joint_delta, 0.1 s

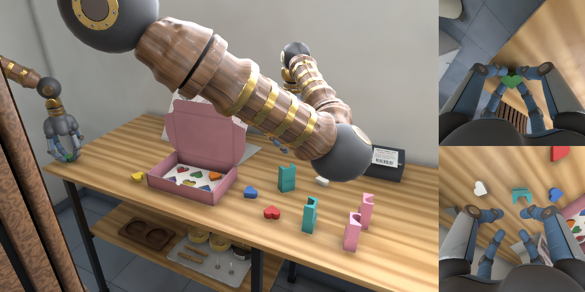R joints 60 52 -79 103 54 -106 -56, 650 -335 946, 0 0 -100, 0 100 0, 55, tips 0 -38 179, 37 0 179, 0 37 179, -37 0 179. L joints 85 90 -134 118 65 -52 -137, 413 504 825, 0 0 -100, 100 2 0, 36, tips 0 27 178, 26 0 178, 0 -29 178, -28 0 178. Torso joints 429. Base. Camera -242 -589 1425, 76 44 -47, 48 -87 -4

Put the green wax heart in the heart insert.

R500500500500500500500501t500500499i500500500m500500500r500500500 L501507505509505496503485t500491496i486499494m500513494r515500493 B500500500
